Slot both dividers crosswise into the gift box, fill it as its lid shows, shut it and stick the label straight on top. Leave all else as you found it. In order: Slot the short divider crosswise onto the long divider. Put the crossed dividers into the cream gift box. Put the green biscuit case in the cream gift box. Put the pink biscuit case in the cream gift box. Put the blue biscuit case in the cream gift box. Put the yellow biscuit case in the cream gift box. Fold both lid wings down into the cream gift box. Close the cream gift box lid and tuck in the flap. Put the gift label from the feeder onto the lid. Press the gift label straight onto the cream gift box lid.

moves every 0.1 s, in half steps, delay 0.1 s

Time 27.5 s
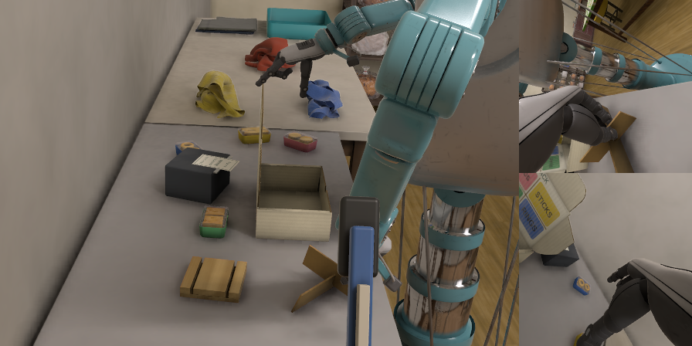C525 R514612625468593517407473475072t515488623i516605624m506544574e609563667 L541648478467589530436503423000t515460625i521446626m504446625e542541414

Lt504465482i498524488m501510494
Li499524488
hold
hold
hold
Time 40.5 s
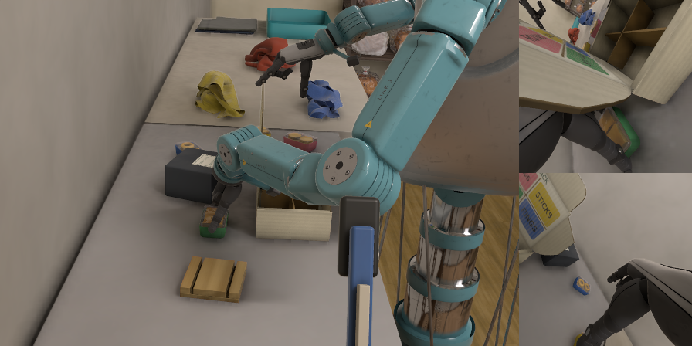C525 R514612625468593517407473475072t515488623i516605624m506544574e609563666 L481652534466594501496500400059t515505625i515406625m506457574e534592453

Li500501500
Lt500501500i500503501
Lt500494502i501508501m500500498
Lt500487502i501516500m500500497
Lt501485502i501516500m500500497
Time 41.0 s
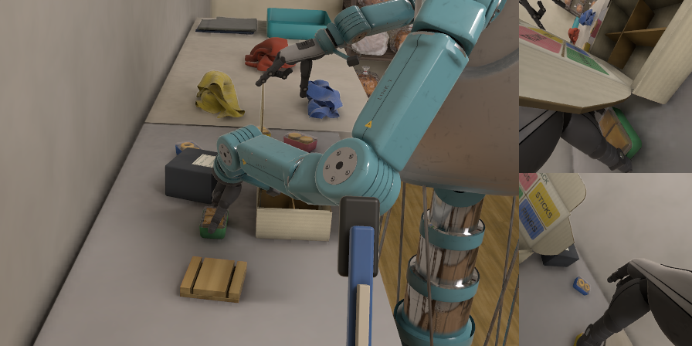C525 R514612625468593517407473475072t515488623i516605624m506544574e609563666 L481652534466594501496500400056t515505625i515410626m506457574e534592453

Li501514499m500500497
Lt500487501m500500497
Lm500500497
Lm500500497
R507500505500498498500 L498494500
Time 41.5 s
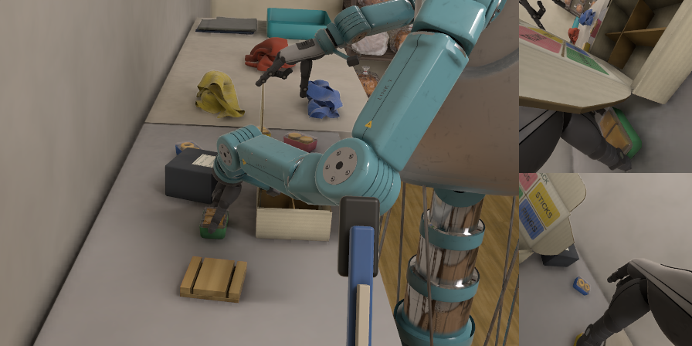C525 R514612625468593517407473475072t515488623i516605624m506544574e609563666 L481652534466594501496500400053t515503625i516414625m506456568e534592453

R532504529496490487500 L498468500m500500497
R558506552493480479500 L492442501
R570504564491478477500 L476430499i500512500m500500497
R572504564491478477500 L458430498
R571506560492478483500 L442430496
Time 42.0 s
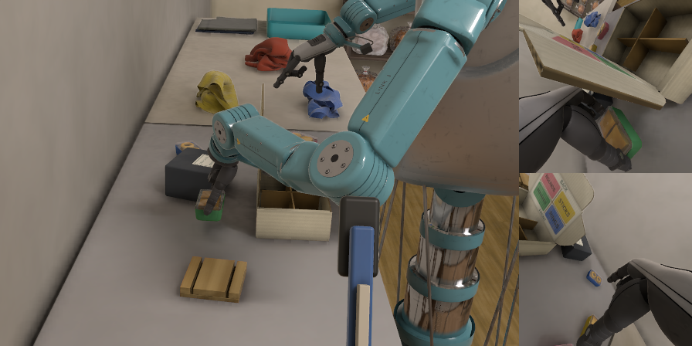C525 R526613635480598509408485464072t515488623i516605624m506544574e618550670 L477640533466594501496500400053t515503625i515413625m506456564e532589451

R564506551493480493500 L440434496t501487502m500499499
R548508533497486504500 L454450496
R532508516501492510500 L470468496
R525508509502494514500 L476476497t500486501i501514499m500499499
R523506507502494514500 L478476497
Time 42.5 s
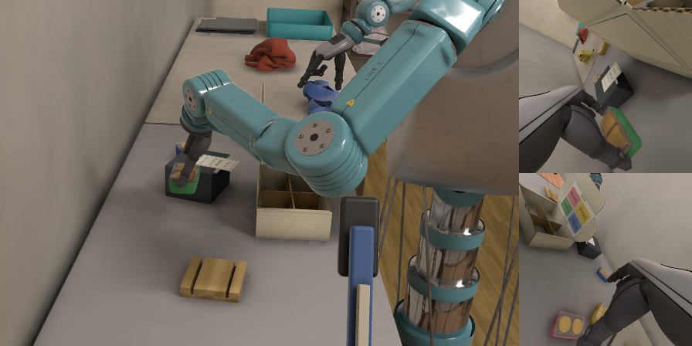C525 R539614644479598504414483452072t515488623i516605624m506544574e630538670 L465627532466594501496500400054t516503625i515413626m506455563e523583453

R523506509500494516500 L478476499
R525510511502502514500 L482480500
R530518516504516513500 L490488499
R537522509505524511500 L496496499
R538526503503536506500
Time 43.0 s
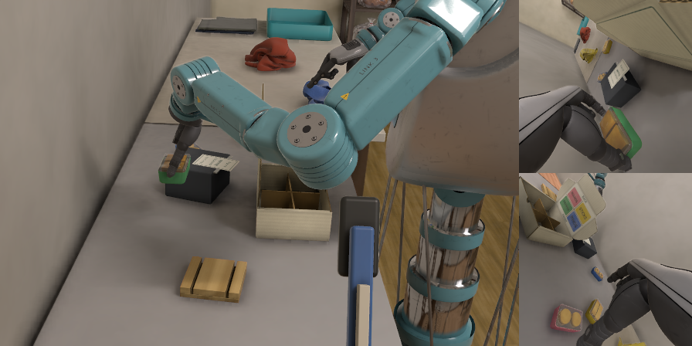C525 R547618647466594508414472458072t515488623i516605624m506544574e636532668 L461622532466594501496500400054t515503625i515414625m506455562e520581454

R534530503504542501500
R522522503502528498500
hold
hold
hold
